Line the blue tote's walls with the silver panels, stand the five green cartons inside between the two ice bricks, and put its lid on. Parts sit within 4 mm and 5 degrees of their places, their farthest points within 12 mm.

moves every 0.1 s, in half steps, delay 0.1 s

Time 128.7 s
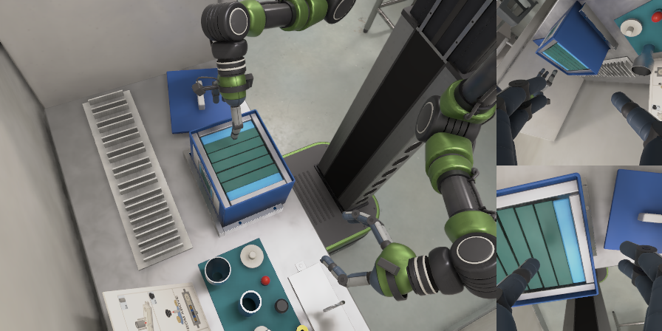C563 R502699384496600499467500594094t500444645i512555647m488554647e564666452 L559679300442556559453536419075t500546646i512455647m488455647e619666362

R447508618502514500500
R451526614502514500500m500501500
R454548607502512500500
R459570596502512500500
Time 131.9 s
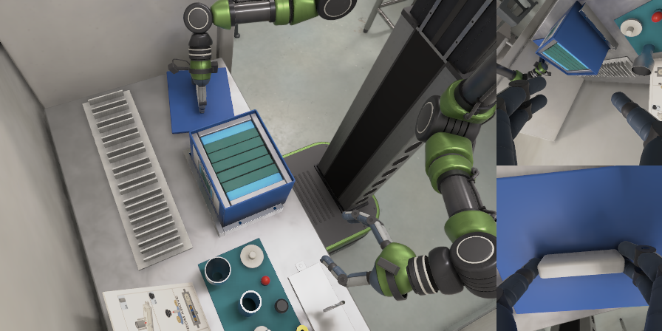C563 R483738424496600500483500598086t500449645i512552647m488553646e566666456 L559679300442556559453536419075t500546646i512455647m488455647e619666362

Rt500517499i500486500m500486500
R502496502t500518499i500485500m500485500
R502482502m500484500
R502464500
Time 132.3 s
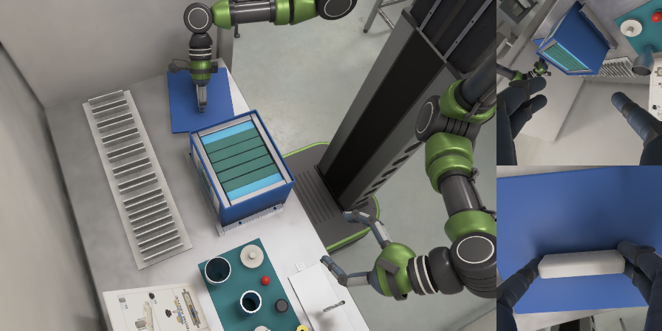C563 R484738424496600500483500598084t500451645i512551646m488552646e566666456 L559679300442556559453536419075t500546646i512455647m488455647e619666362

R502434498498498500500
R503406494498494500500t500517499i500491500m500483500
R506384487498490500500
R510372483498486502500
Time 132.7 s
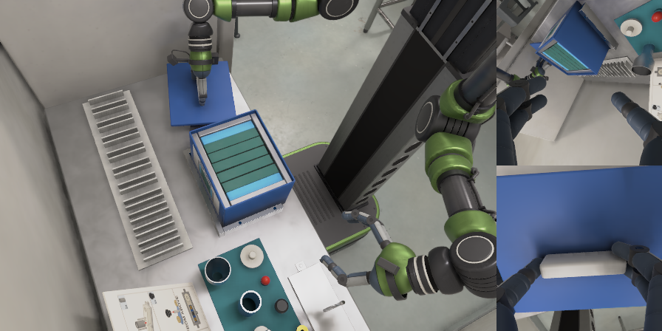C563 R484726424496600499481500598079t500453645i512545647m488552646e568666456 L559679300442556559453536419075t500546646i512455647m488455647e619666362

R513368478496482503500
R515370474496482503500
R520382457496482503500
R530400437498484500500i500494500m500480500
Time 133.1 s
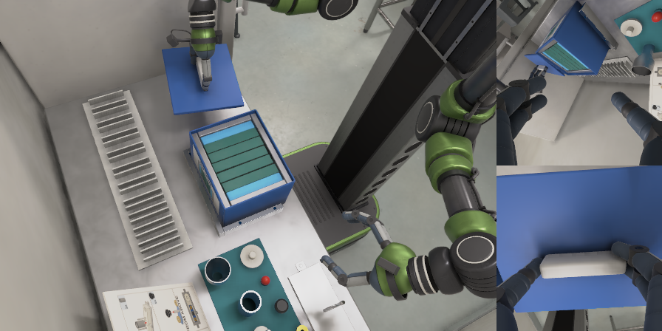C563 R486705419495600497471502596079t500453645i512545647m488553647e567666456 L559679300442556559453536419075t500546646i512455647m488455647e619666362

R543432413498486500500
R550462394498490500500
R555486384498492500500
R556498381498494500500
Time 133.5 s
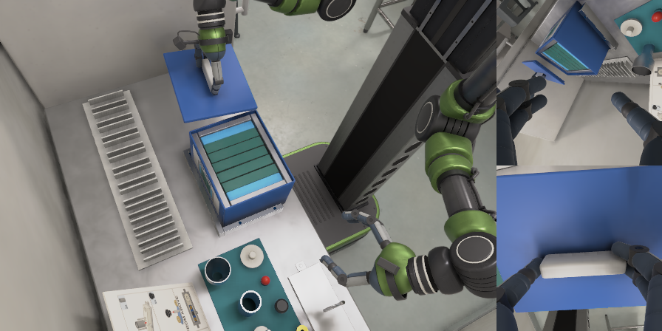C563 R492694405494600496464502593079t500453645i512545647m488554647e565666455 L559679300442556559453536419075t500546646i512455647m488455647e619666362

R556504381498494498500
R556506379498494498500
R556506379498494500500
R554506382498494500500
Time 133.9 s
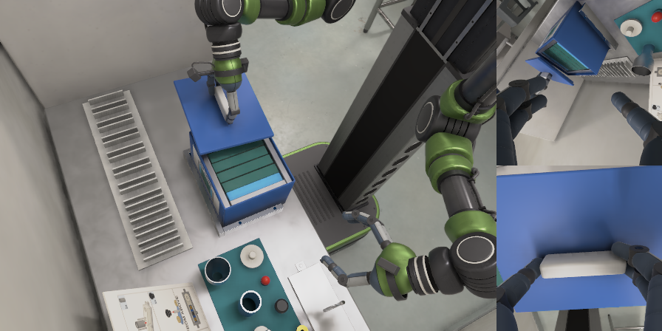C563 R501695384495600496461502592079t500453645i512545647m488554647e564666452 L559679300442556559453536419075t500546646i512455647m488455647e619666362

R553504386
R550504394496496501500
R541502416498496500500
R530500441
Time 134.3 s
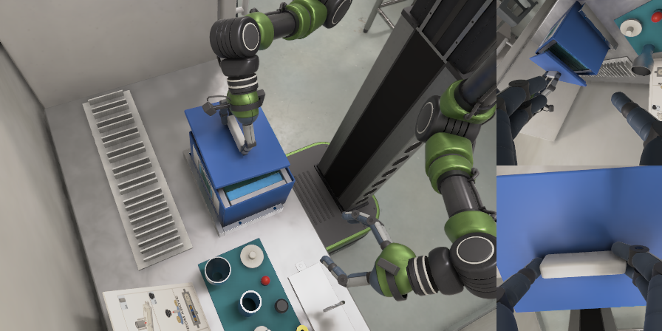C563 R510696365495600495458503591079t500453645i512545647m488554647e561665447 L559679300442556559453536419075t500546646i512455647m488455647e619666362

R516498468
hold
hold
hold
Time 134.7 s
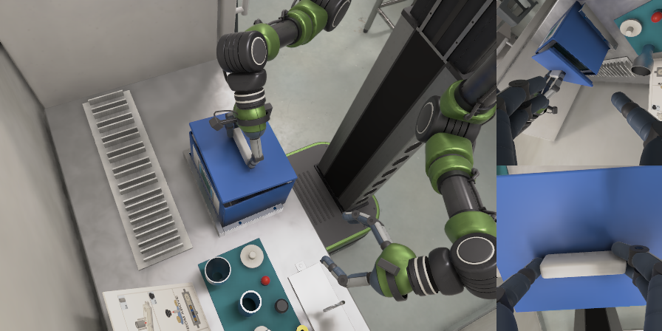C563 R513696359495600495457503590079t500453645i512545647m488554647e559665443 L559679300442556559453536419075t500546646i512455647m488455647e619666362

R501498504498500500500
hold
R502504502500498500500
R502514500500496498500
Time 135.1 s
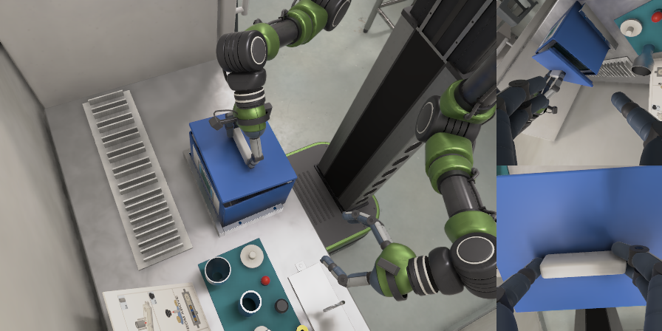C563 R513696359495600494457503590079t500453645i512545647m488554647e560665444 L559679300442556559453536419075t500546646i512455647m488455647e619666362

R502524502502496498500
R503524506502496498500
R503518510
R504512512502498500500
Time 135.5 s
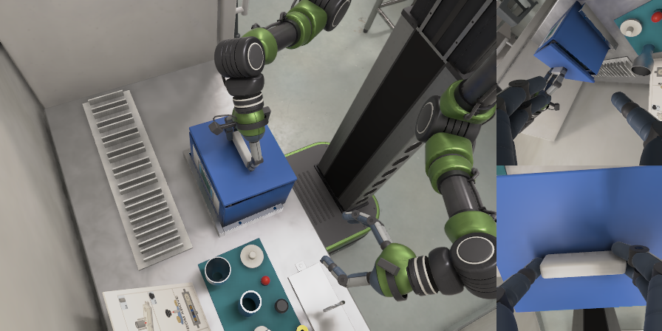C563 R513700359496600495455503589079t500453645i512545647m488554647e560665444 L559679300442556559453536419075t500546646i512455647m488455647e619666362

R503508510506498499500
R503508506508500497500
R502510502508500497500
R502514500
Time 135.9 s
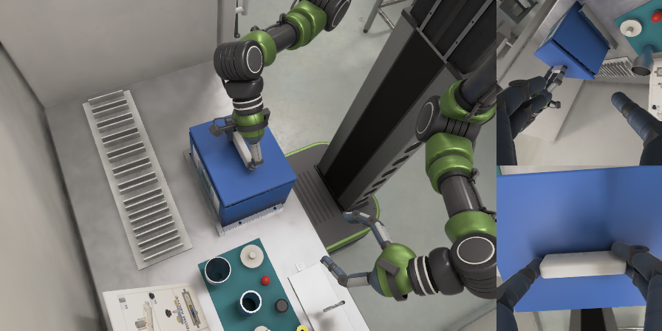C563 R513702359497600498455501589079t500453645i512545647m488554647e559665443 L559679300442556559453536419075t500546646i512455647m488455647e619666362

R502520500
R502524502
R503526504
R503530504
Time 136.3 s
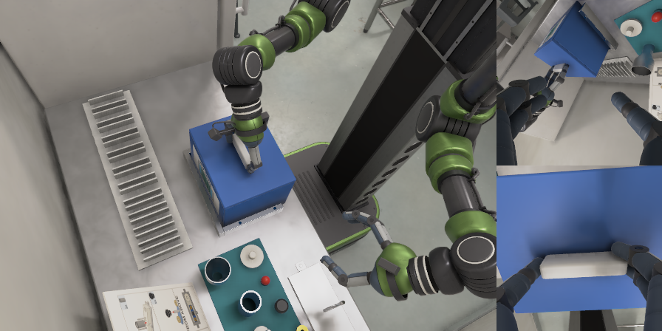C563 R513703359497600499455499589079t500453645i512544647m488554646e559664442 L559679300442556559453536419075t500546646i512455647m488455647e619666362

R503532504i500492500m500481500
hold
hold
R501528506
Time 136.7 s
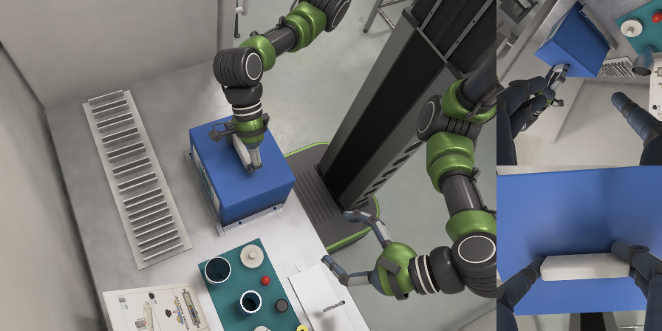C563 R513704359497600499455499589078t500454645i512544646m488555646e558664442 L559679301442556559453536419075t500546646i512455647m488455647e619666362

hold
hold
R501526506t500508500i500496500m500490501
R501522506t500501500i500500501m500500501
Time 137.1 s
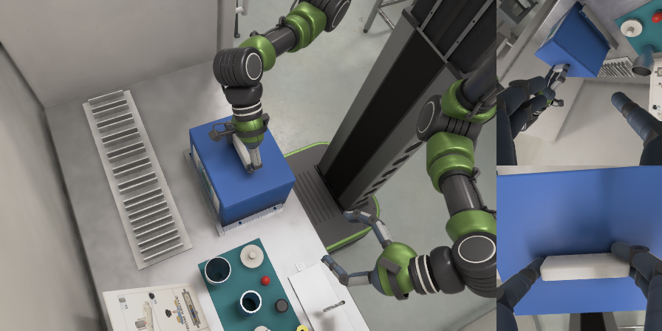C563 R513704359497600499455499589078t500454645i512544646m488555645e558664442 L559679301442556559453536419075t500546646i512455647m488455647e619666362

R503516504t500498500i500502500m500501500
R503512504t500497500i500503500m500502500
R502506502t500496500i500505500m500503500
R501500504t500489501i500511501m500507501
